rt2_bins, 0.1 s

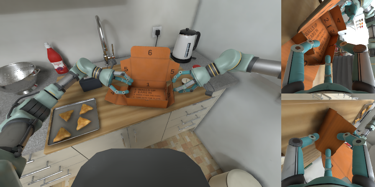R 526 -189 124, 7 74 -67, 7 67 74, 56, tips 0 -36 147, 31 18 147, -31 18 147. L 546 62 118, -16 -92 -35, -4 -34 94, 52, tips 0 34 147, 29 -17 146, -29 -18 147. Base. Head 0 47. Camera 105 -1 527, 68 0 -73, 0 -100 0

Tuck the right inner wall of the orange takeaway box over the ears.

0 129 138 127 118 129 128 156 128 128 128 128 128 128 128 128 128 128 128 128 128 128 128 147 128 128 128 128 128 128 128 129 128 128 128 128 128 128
